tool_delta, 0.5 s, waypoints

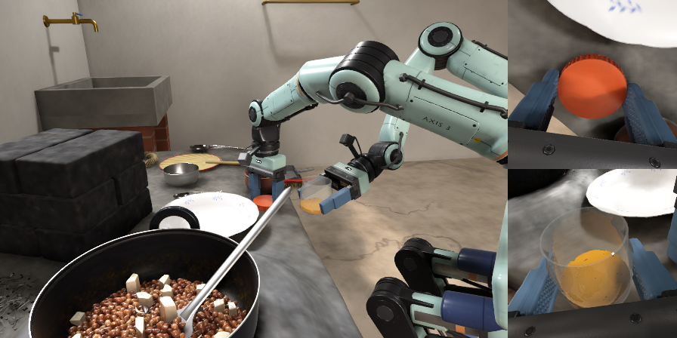R 131 328 696, -84 31 -44, -46 0 89, 72. L 27 374 802, 0 100 -1, -69 1 72, 69. Camera 395, 0 34 94, 100 1 0

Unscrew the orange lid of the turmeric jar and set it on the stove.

R493501487500500500491 L511531468487510523515
